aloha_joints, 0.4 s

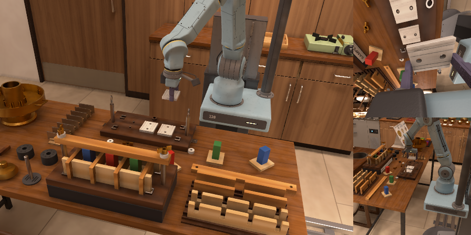R joints 6 19 -26 119 -2 53 35, 422 -189 180, 0 1 -100, -100 -2 0, 69. Torso joints 539. Base. Camera 1417 53 704, -84 -18 -51, -24 97 5
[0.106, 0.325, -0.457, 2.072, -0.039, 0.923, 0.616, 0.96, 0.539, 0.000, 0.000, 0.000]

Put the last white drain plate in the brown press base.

[0.351, 0.545, -0.395, 1.875, 0.053, 0.905, 0.415, 0.80, 0.539, 0.000, 0.000, 0.000]
